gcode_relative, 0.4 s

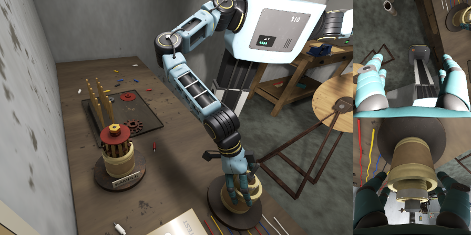R 567 -196 935, 26 49 -83, -88 47 0, 100, tips 19 -58 131, 19 57 131, -19 59 131, -19 -58 131. L 421 151 1259, 0 0 -100, 0 -100 0, 112, tips 19 66 131, 19 -66 131, -19 -66 131, -19 66 131. Base. Camera 819 -469 1390, -76 13 -63, 7 99 11

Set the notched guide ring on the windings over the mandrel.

T1 G91 G1 X-0.3 Y-0.2 Z58.0 A0.0 B0.0 C0.0 S104.0
T1 M100 (thumb) 0.0 1.1 0.1
T1 M100 (index) 0.0 -1.0 0.0
T1 M100 (middle) 0.0 -2.5 0.1
T1 M100 (ring) 0.0 1.1 0.1
